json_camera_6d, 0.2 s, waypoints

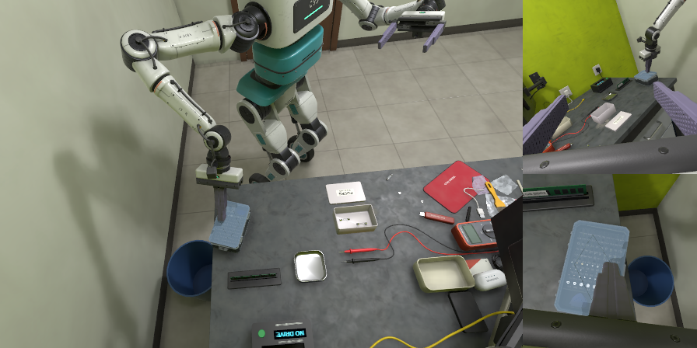R -125 133 876, -2 89 45, -97 -12 19, 0. L 452 -413 890, -60 73 -34, -74 -34 58, 128. Camera 861, -9 -56 -82
{"right": {"position": [-0.125, 0.133, 0.876], "rotation": [-0.225, 0.435, -0.872, -0.974, -0.119, 0.192], "gripper": 0.000}, "left": {"position": [0.452, -0.413, 0.890], "rotation": [-0.303, -0.599, -0.741, -0.742, -0.340, 0.578], "gripper": 0.128}}

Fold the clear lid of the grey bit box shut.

{"right": {"position": [-0.126, 0.138, 0.885], "rotation": [-0.225, 0.434, -0.872, -0.974, -0.119, 0.192], "gripper": 0.000}, "left": {"position": [0.452, -0.412, 0.890], "rotation": [-0.304, -0.599, -0.741, -0.742, -0.340, 0.578], "gripper": 0.128}}
